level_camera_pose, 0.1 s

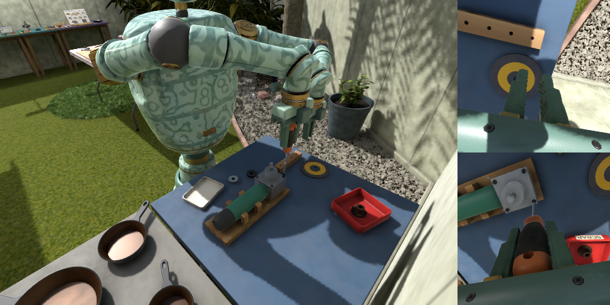R 152 377 568, -2 100 -1, 80 2 60, 29. L 267 471 746, 0 100 -1, 74 0 68, 16. Base. Camera 585, -3 58 81, 100 5 0
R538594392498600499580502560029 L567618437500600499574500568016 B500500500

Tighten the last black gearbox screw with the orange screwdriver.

R538595392499600499594501533000 L567618436
